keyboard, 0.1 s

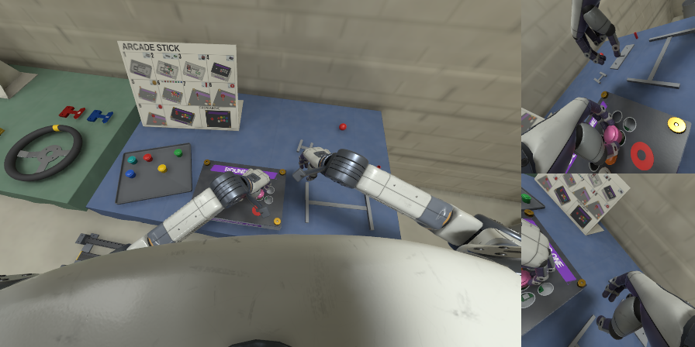R 157 567 309, 0 100 0, -20 0 98, 32, tips 15 23 124, 24 70 125, 6 71 125, -10 40 66, -21 39 59. L -3 628 259, 0 100 0, -62 0 -78, 27, tips 15 -25 124, 24 -66 126, 6 -67 125, -10 -43 56, -22 -42 51. Base. Head -3 62. Camera 729, 0 88 47, 100 0 0

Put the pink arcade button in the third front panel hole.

R> x1 L> f6 x15
